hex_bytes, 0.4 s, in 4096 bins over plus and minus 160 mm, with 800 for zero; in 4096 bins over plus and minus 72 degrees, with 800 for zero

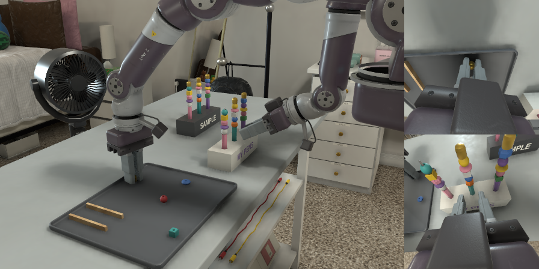R 114 342 933, -76 51 41, 47 0 88, 30. L -167 408 814, 0 100 0, 68 0 74, 12. Base. Camera 1206, -1 35 94, 100 1 0

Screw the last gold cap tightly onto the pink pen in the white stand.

800800800800800800AEE7B08CD5FE7FE8007E4FFC800800800
